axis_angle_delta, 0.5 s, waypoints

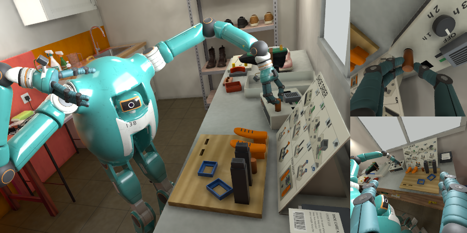R 295 -225 445, 54 76 -37, 68 -65 -34, 126, tips 0 -75 146, 12 74 147, -12 74 147. L 558 456 129, 36 -9 -93, 21 98 -1, 17, tips 0 18 145, 12 -17 146, -12 -16 146. Base. Camera 1030 -527 644, -69 57 -44, 70 69 -20

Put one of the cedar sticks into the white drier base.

right position: 0.0 0.0 0.0
left position: 0.0 0.0 -2.3; rotation: -0.91 0.18 -0.37 0.1; gripper: 0.2; thumb: 0.0 -0.8 -0.3; index: 0.0 0.7 -0.2; middle: 0.0 0.6 -0.2
base: 0.0 0.0 0.0
